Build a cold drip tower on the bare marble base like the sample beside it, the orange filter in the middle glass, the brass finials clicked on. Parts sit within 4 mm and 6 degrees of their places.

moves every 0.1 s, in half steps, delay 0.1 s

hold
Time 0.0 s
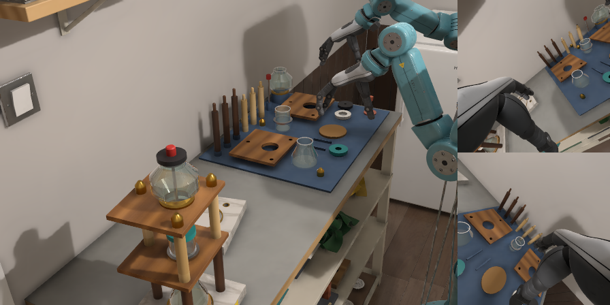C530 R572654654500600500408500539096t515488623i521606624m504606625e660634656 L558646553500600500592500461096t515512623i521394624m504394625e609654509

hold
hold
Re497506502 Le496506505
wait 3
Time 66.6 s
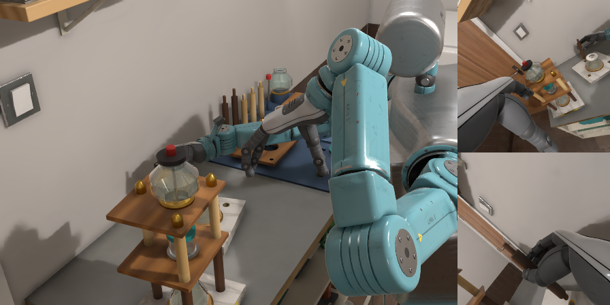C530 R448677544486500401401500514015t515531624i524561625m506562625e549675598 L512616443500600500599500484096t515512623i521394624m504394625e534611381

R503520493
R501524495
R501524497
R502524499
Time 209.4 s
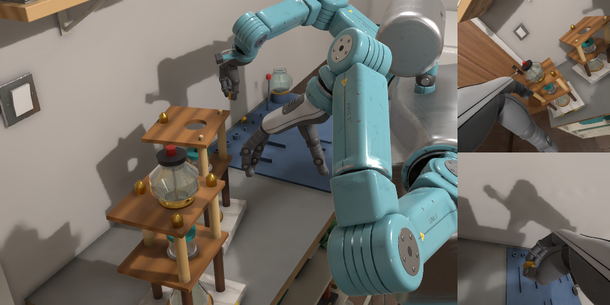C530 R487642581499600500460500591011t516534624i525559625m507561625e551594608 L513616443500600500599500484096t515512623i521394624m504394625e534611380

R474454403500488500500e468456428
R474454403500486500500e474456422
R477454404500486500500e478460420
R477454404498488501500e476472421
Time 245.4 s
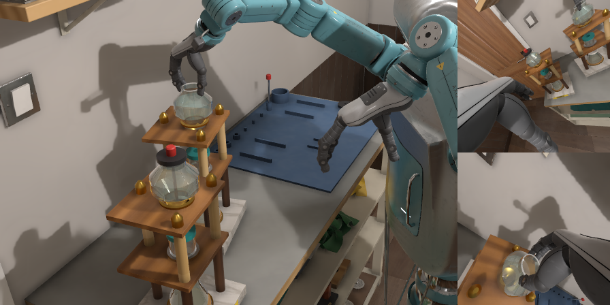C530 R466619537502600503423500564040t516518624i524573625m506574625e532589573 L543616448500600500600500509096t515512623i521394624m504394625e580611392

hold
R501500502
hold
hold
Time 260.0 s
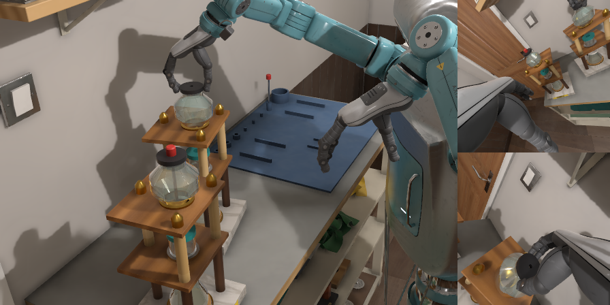C530 R466618537500600500401500517056t515509624i525580626m507580625e528597590 L543616448500600500600500509096t515512623i521394624m504394625e580611392

Rt500498500i499506500
hold
R500492500
R500480500
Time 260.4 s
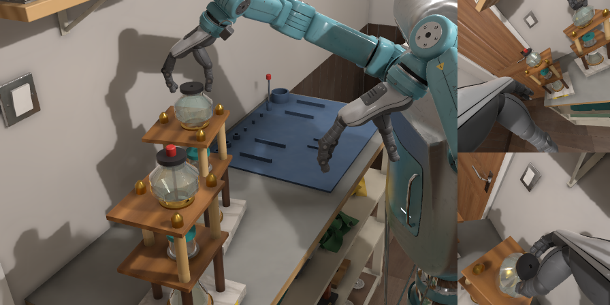C530 R466617537501600500401501517064t515507624i524586626m507586625e528597590 L543616448500600500600500509096t515512623i521394624m504394625e580611392

R500472500
R500472500
R500480500
R500490500
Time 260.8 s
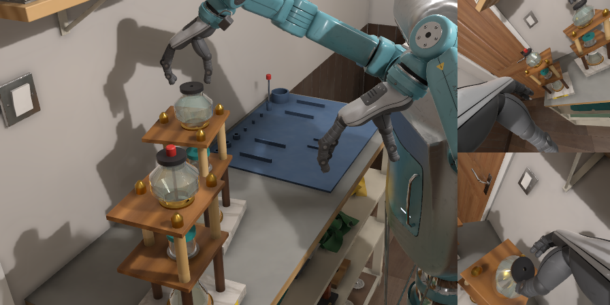C530 R466612537501600500401501517064t515507624i524586626m507586625e529595588 L543616448500600500600500509096t515512623i521394624m504394625e580611392

R500498500
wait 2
Ri500501500m500499500
Rt500496501i498506501m499489498
Rt500489500i495513500m498467479
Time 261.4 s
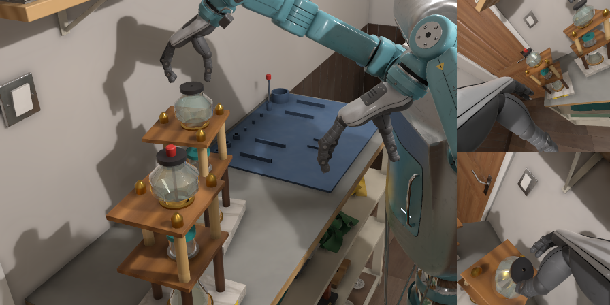C530 R466611537500600500401500517064t515507624i524587626m507586625e529594587 L543616448500600500600500509096t515512623i521394624m504394625e580611392

Rt500484499i493516498m499461461
Rt500485498i493513497m501471458
hold
Ri498503499
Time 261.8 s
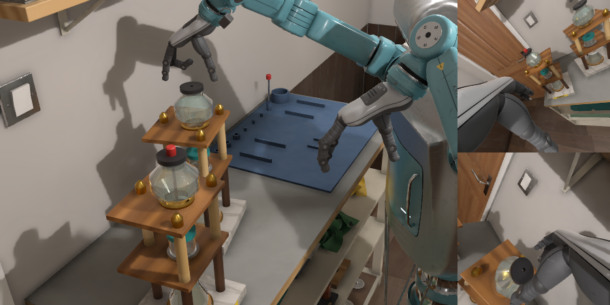C530 R466611537500600500401500517069t515490624i516604624m506544584e529594587 L543616448500600500600500509096t515512623i521394624m504394625e580611392

Rm500499494
Rm500500495
Rm500501496
hold
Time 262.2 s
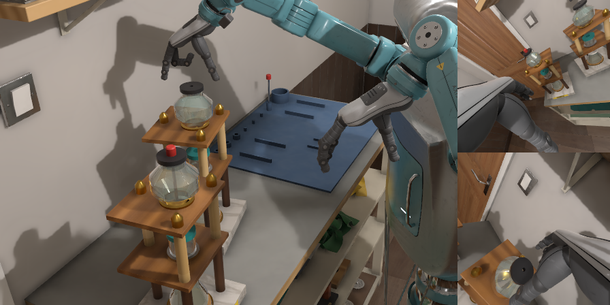C530 R466611537500600500401501517072t515488623i515606623m506543575e529594587 L543616448500600500600500509096t515512623i521394624m504394625e580611392

hold
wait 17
R507488515503500505500t500501500i500496501
R517480532505498509500t500506501i500487502
R531482559509494515500t500512501i500482502
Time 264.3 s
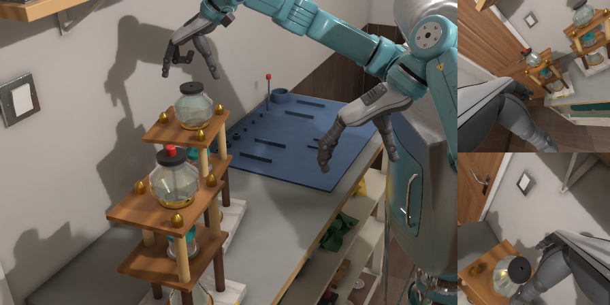C530 R467610539498600501401498517070t515489623i515603624m506544574e529594588 L543616448500600500600500509096t515512623i521394624m504394625e580611392

R542492582515494521500t500515501i500485501
R549502597517494525500t500513500i500488500
R551508600519492524500t500512500i500489500e546514615
R549512601519492524500t500513500i500489500
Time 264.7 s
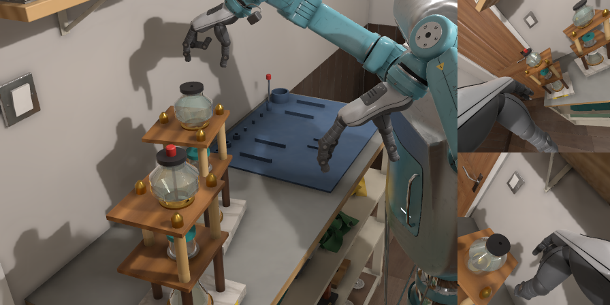C530 R475609557481598511403480511044t515505624i515584626m506544574e534595608 L543616448500600500600500509096t515512623i521394624m504394625e580611392

R548516599519492519500t500513500i500489500
R544526600518494515500t500511500i500495500
R539530600518494510500t500499500
R534536599518496503500t500503500i500493499m500500499
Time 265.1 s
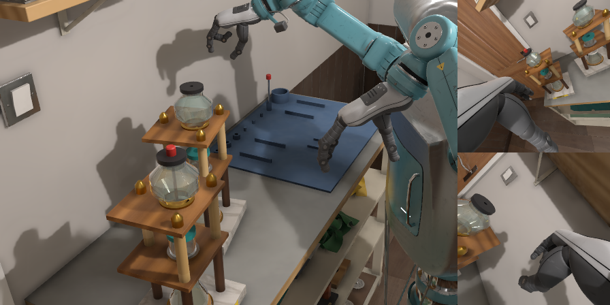C530 R486614582466591524406465501025t515518624i515573626m506544574e550604635 L543616448500600500600500509096t515512623i521394624m504394625e580611392

R531540598518498499500t500502500i500498500m500500501
R527544596516498495500t500505500
R523548596515498491500t500502500i500499500m500500501
R520554595515500486500t500506499i500494499m500500498
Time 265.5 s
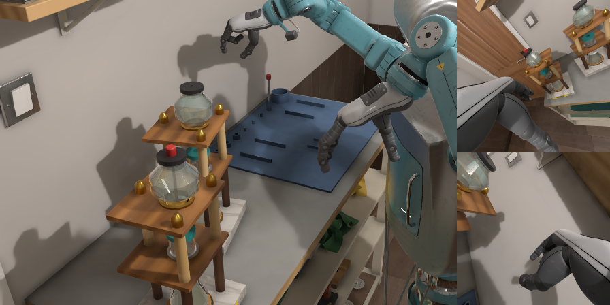C530 R492623604468588534406467495022t515521624i515571626m506544575e564615648 L543616448500600500600500509096t515512623i521394624m504394625e580611392

R517558595515502482500t500502500i500501500m500500499
R516558593515502479500i500502500
R515558591515502479500m500500501
R515558591515500482500
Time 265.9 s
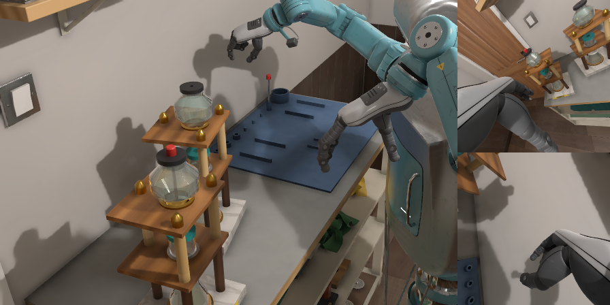C530 R495634622479588543402480493019t515523624i515571625m506544573e574622652 L543616448500600500600500509096t515512623i521394624m504394625e580611392

R516558593514498485500
R520554595513498487500
R521552597514496489500e562530509
R524550598514494489500e561534505 Le496502500
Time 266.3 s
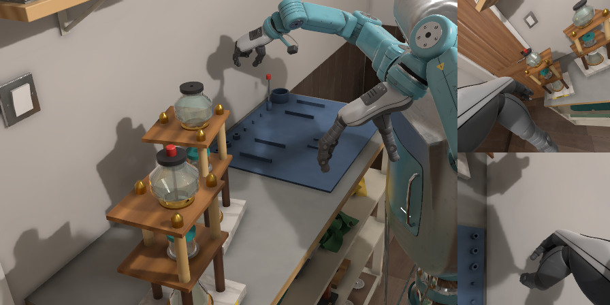C530 R500647645488584553401493490020t515522624i515571625m506544574e590630656 L543616448500600500600500509096t515512623i521394624m504394625e580611392

R527546598514494492500
R528542597511492496500
R531542598512490497500
R532538600512486500500e564528490
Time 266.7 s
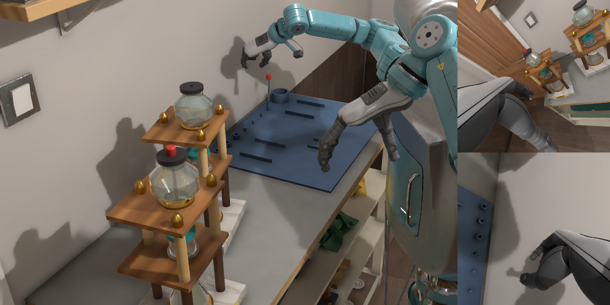C530 R506656667489579560401499483020t515522624i515571625m506544574e603636655 L543616448500600500600500509096t515512623i521394624m504394625e579611392

R535538600510484501500
R535538600511486503500
R534538599513486502500
R532542593511486503500e527514491
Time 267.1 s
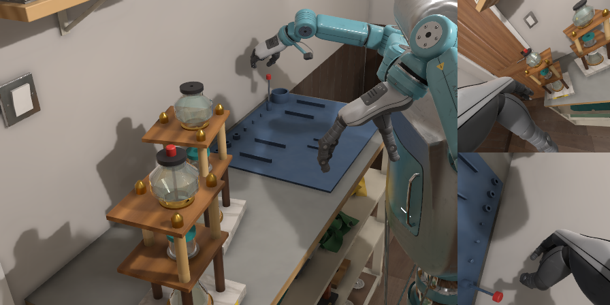C530 R513665688481574564404499472020t515522624i515571625m506544574e614639653 L543616448500600500600500509096t515512623i521394624m504394625e579611392

R529544583508488502500e521514492
R519540559508492502500e511508496
R511534533504494500500e503506498
R504520511
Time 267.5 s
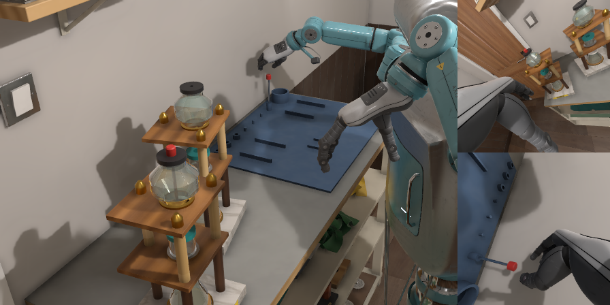C530 R518672701476571566406500466020t515522624i515571625m506544574e617641652 L543616448500600500600500509096t515512623i521394624m504394625e579611392

hold
R500500500
hold
R499502498t500503500i500498500
R502514499t500506500i500496500
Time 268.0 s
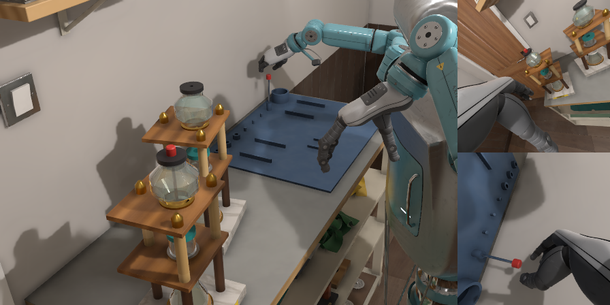C530 R518674702475571566406500465020t515522624i515571625m506544574e617642652 L543616448500600500600500509096t515512623i521394624m504394625e579611392

R503528501i500496500
R502530503t500505500i500496500
R501526502t500504500i500496500
R500514500t500504500i500496500
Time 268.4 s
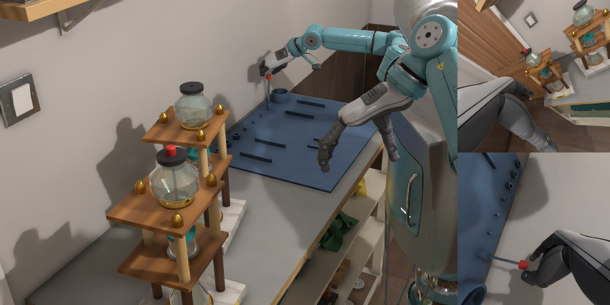C530 R518678702476571566406500465012t515528624i516567625m506544574e617642652 L543616448500600500600500509096t515512623i521394624m504394625e579611392

Rt500504500i500495500
R500500500t500504500i500495500
Rt499504500i500495500
Rt500503499i500497499
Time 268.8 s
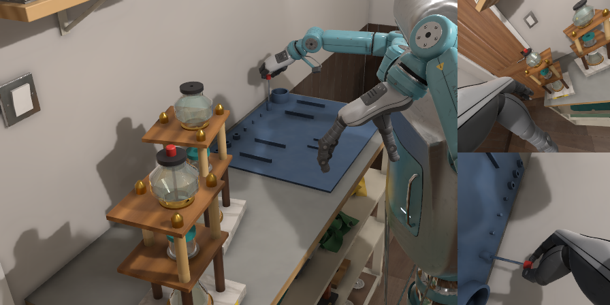C530 R518680702476571566406500465006t515532625i515562626m506544574e617642652 L543616448500600500600500509096t515512623i521394624m504394625e579611392

Rt501507498i501494498m500500497
Rt501508497i501493497
Rt500509498i501492498m500500497
R500496500m500500497
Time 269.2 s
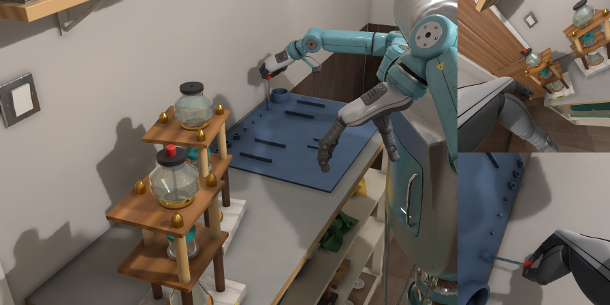C530 R518680702476571566406500465004t515533624i515562625m506544572e617642652 L543616448500600500600500509096t515512623i521394624m504394625e579611392

R500480500m500500497
R500464500t501508498m500500497
R499452498502500499500e500498500
R500446496m500500497
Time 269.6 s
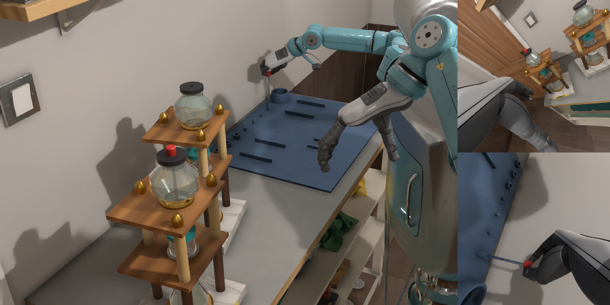C530 R518676702475571566406500465004t515534625i515562626m506544569e617642652 L543616448500600500600500509096t515512623i521394624m504394625e579611392

R497440483500498500500
R491436466500496500500
R485434441500492500500i501491497m500500497
R480436421500488500500e494496501
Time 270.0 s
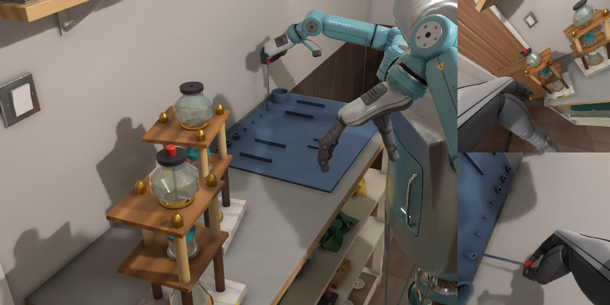C530 R517662697474570566407500463004t515534625i515562626m507544566e617639652 L543616448500600500600500509096t515512623i521394624m504394625e579611392

R479440410502486499500e490498503
R478444408502488499500i501492498m500501498e485494507
R478448406500488500500e479490508
R477450404500486500500e470490509
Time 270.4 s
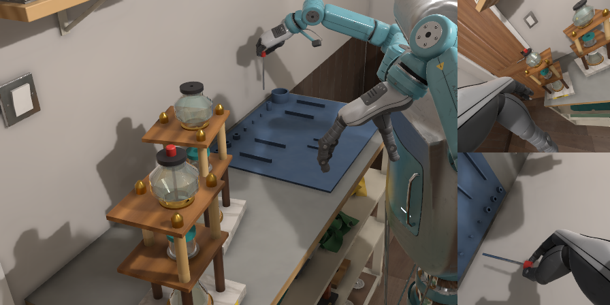C530 R512649677468570564411501455005t516533625i515562626m507545563e614638653 L543616448500600500600500509096t515512623i521394624m504394625e579611392

R477450404500486500500
R477450404499486498500
R477450404499488498500
R479450403500488500500
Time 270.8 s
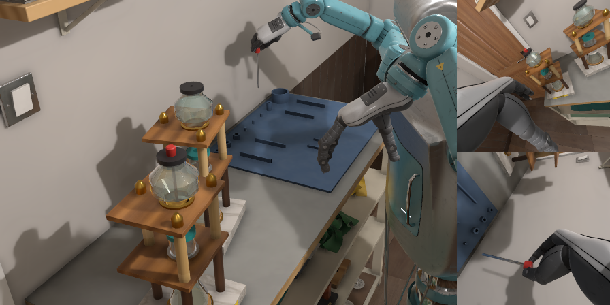C530 R507638657462570561416502446005t516534625i515562626m507545562e605634655 L543616448500600500600500509096t515512623i521394624m504394625e579611392

R479450403500488500500
R479450403498488501500
R479450403498488501500
R481450402500490500500
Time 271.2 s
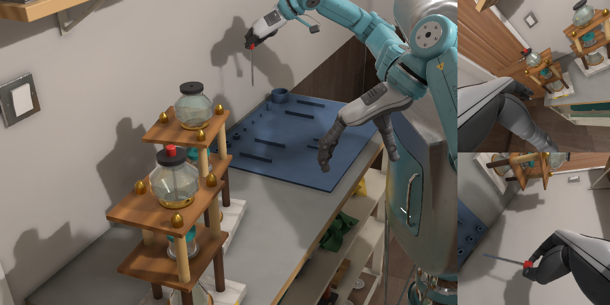C530 R503629638458570558420501440005t516534625i515562626m507545562e594630656 L543616448500600500600500509096t515512623i521394624m504394625e579611392

R481450402500490500500
R479450403500490500500
R480450405498490501500e422452472
R482450404498490501500
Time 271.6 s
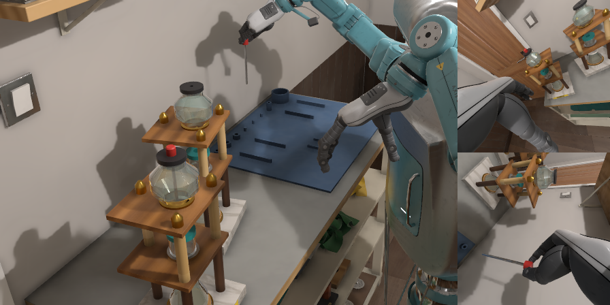C530 R498617614453570554425501433005t516534625i515562626m507545562e572619651 L543616448500600500600500509096t515512623i521394624m504394625e579611392

R483448403500490500500
R481450402500490500500
R481450402498490501500
R482450404498490501500
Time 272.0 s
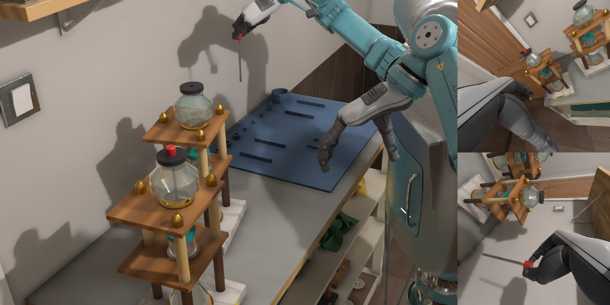C530 R494606593449570550430501428005t516534625i515562626m507545562e556607641 L543616448500600500600500509096t515512623i521394624m504394625e579611392

R480450405499490503500
R479450403499490503500e452446428
R477450404498492501500e459446424
R475450405500492500500e463450419
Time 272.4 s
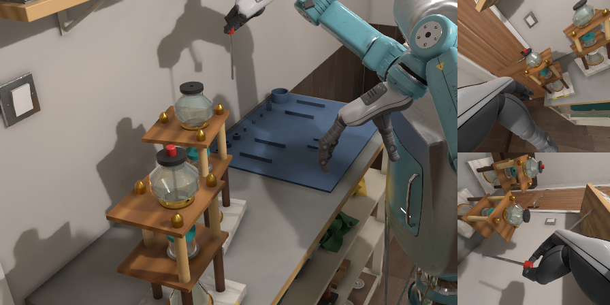C530 R490596575446570546435500424005t516534625i515562626m507545562e547599629 L543616448500600500600500509096t515512623i521394624m504394625e579611392

R471452405501492502500e467456415
R468452405499494503500e472460412
R460454407498496501500e478462406
R454456411
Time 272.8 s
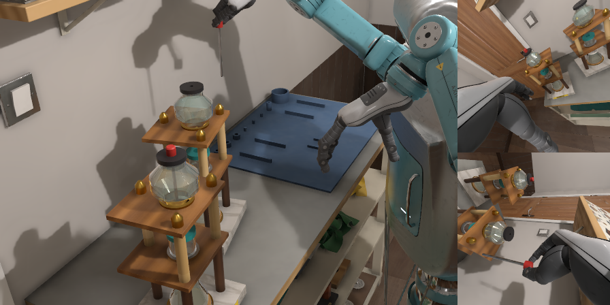C530 R483585552444571543439500421005t516534625i515562626m507545562e539587605 L543616448500600500600500509096t515512623i521394624m504394625e579611392

R438470425501502502500
R428486443501506502500
R443508464500506500500
R469522484500504500500
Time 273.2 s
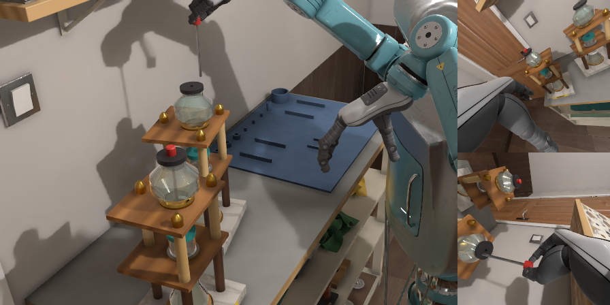C530 R471579538445571544437500422005t516534625i515562626m507545562e536584589 L543616448500600500600500509096t515512623i521394624m504394625e579611392

R487518498
R496508500
R500502500
hold
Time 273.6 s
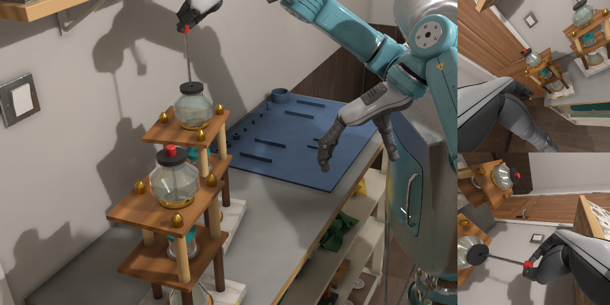C530 R467582536446571545436500423005t516534625i515562626m507545562e535585586 L543616448500600500600500509096t515512623i521394624m504394625e579611392

hold
R500504504
R502510508497500499500
R501514506
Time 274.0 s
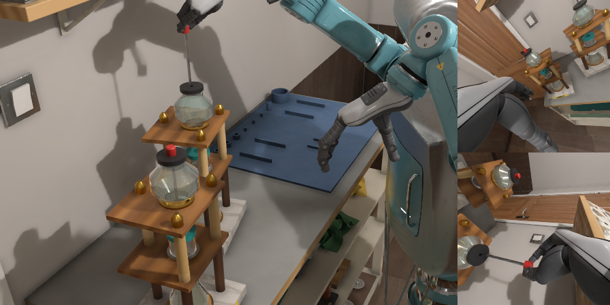C530 R467583536446571545436500423005t516534625i515562626m507545562e535585587 L543616448500600500600500509096t515512623i521394624m504394625e579611392

R499514503
R500510500
Rt499508497
hold
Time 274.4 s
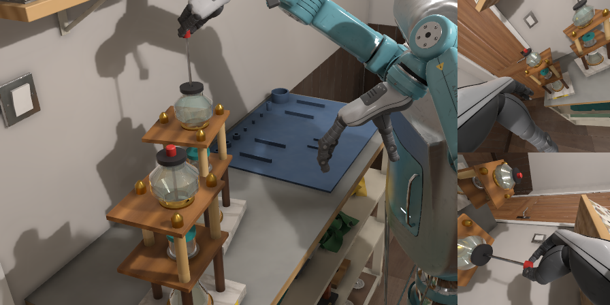C530 R468586537446571544436499423005t516534625i515562626m507545562e534587589 L543616448500600500600500509096t515512623i521394624m504394625e579611392

hold
R499518498
R499540498
R498558501e489522525
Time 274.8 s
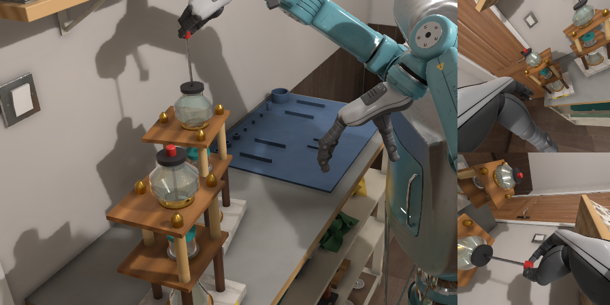C530 R468588536446571545436499423005t515534624i515562626m507545562e533589591 L543616448500600500600500509096t515512623i521394624m504394625e579611392

R501566502
R503570501501500497500
R500570500
R499566498
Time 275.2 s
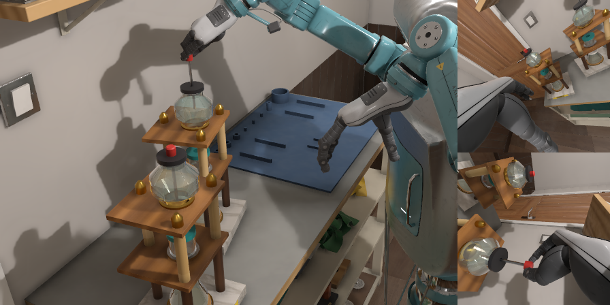C530 R468600537446571545436500423005t515534624i515562626m507545562e531593595 L543616448500600500600500509096t515512623i521394624m504394625e579611392

R500556500
R500540500
R500526500t501508498
hold
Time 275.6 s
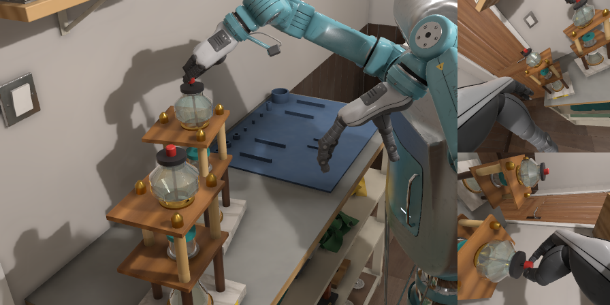C530 R468613536447572545436500423005t514534624i515562626m507545562e529600599 L543616448500600500600500509096t515512623i521394624m504394625e579611392

R500504500
hold
hold
Rt501504499i501496499
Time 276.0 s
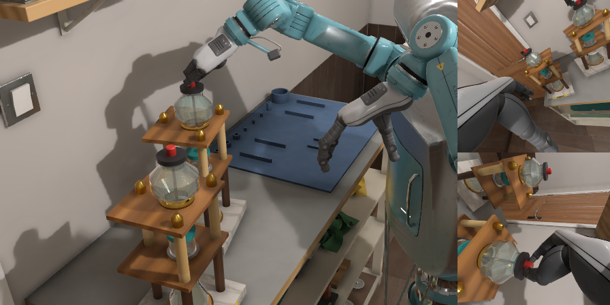C530 R468614536447572545436500423005t514534624i515562626m507545562e528600599 L543616448500600500600500509096t515512623i521394624m504394625e579611392

Rt500500499i500499500
Rt500499500i500501500
Rt500499500i500502500
Rt500498500i500502500
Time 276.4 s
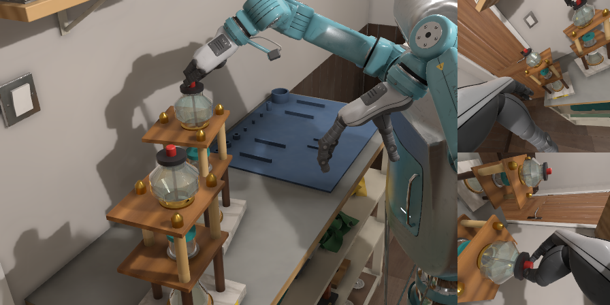C530 R468614536447572545436500423007t515532624i515563626m507545562e528600599 L543616448500600500600500509096t515512623i521394624m504394625e579611392

Rt500497500i500503500
Rt500493500i499506500m500499504
Ri500505499
Rm500498508
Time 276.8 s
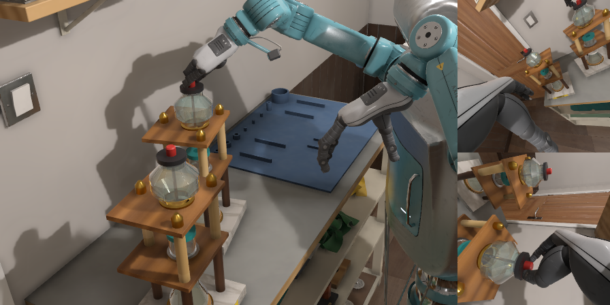C530 R468614536447572545436500423012t514529624i515566626m507545563e528600599 L543616448500600500600500509096t515512623i521394624m504394625e579611392

Rm500500506
Rt501499500i500501500m500500506
Rm500500502
R500490500m499500502
